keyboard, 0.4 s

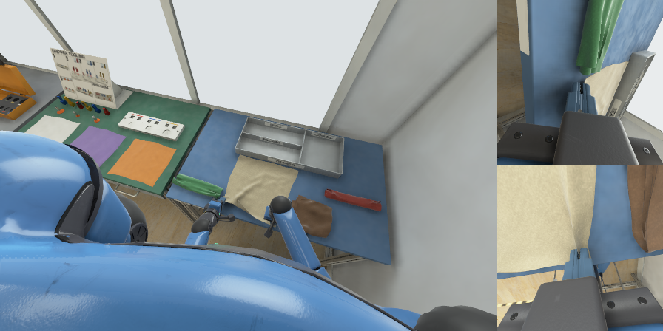R 115 877 220, 0 100 0, 96 0 -29, 3. L -127 872 321, 22 64 74, 18 -77 61, 3. Base. Camera 898, 0 86 51, 100 0 0

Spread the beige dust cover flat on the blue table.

R> f3 s4 x2 L> a1 f2 s3 x2
